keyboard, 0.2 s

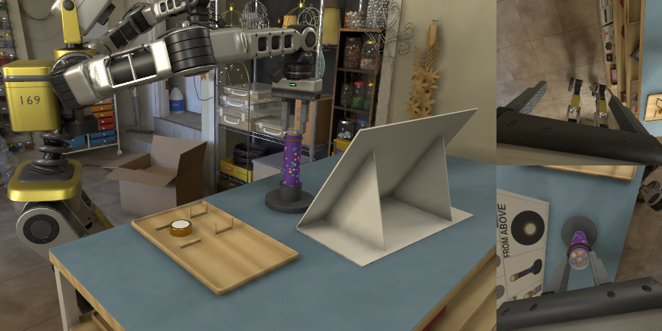R 117 236 997, -1 100 0, -87 -1 49, 34. L -159 128 1402, 0 100 0, 31 0 -95, 110. Base. Camera 441, 1 32 95, 100 -2 0

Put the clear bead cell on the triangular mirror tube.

R> f3 x10
